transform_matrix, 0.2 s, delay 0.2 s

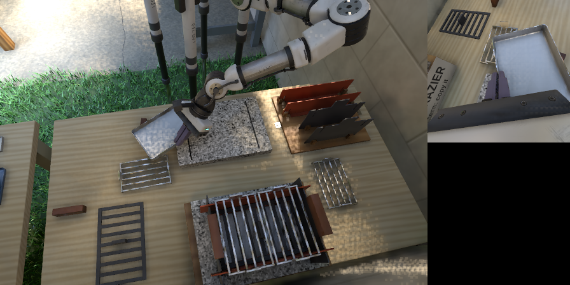R 431 -469 90, -4 -66 -75, -100 8 -1, 2. Base. Camera 753 -642 824, -30 31 -90, 68 74 3
matrix: -0.067 -0.997 -0.043 0.431 -0.749 0.079 -0.658 -0.469 0.660 -0.012 -0.752 0.090; gripper: 0.002
base: 0.000 0.000 0.000

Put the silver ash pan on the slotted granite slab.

matrix: -0.265 -0.939 -0.220 0.478 -0.704 0.344 -0.621 -0.397 0.659 -0.009 -0.752 0.098; gripper: 0.000
